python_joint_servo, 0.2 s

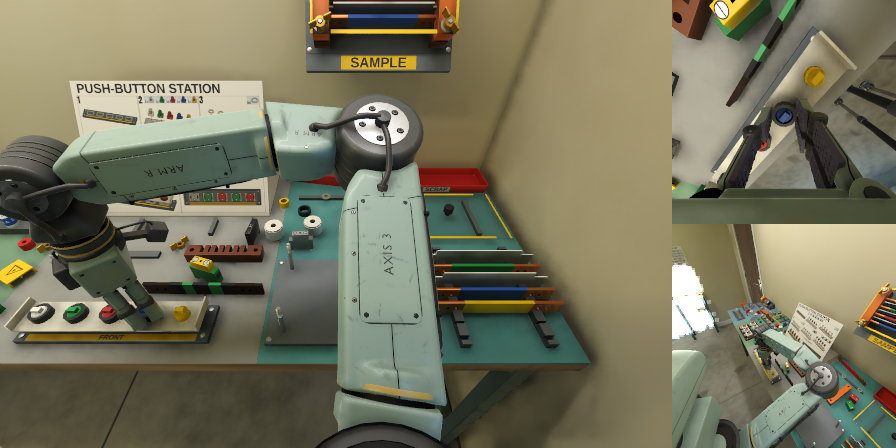R joints -13 112 -83 113 -67 88 157, 352 417 60, -1 0 -100, -51 -86 1, 30. Torso joints 570. Base. Camera 232 31 484, 67 27 -69, 38 -93 0
arm.servo_j([-0.226, 1.950, -1.447, 1.968, -1.167, 1.531, 2.748])
arm.gripper.move(0.030)
torso.move(0.570)
base.move(0.000, 0.000, 0.000)

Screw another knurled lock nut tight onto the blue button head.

arm.servo_j([-0.238, 1.889, -1.412, 1.967, -1.209, 1.589, 2.269])
arm.gripper.move(0.045)
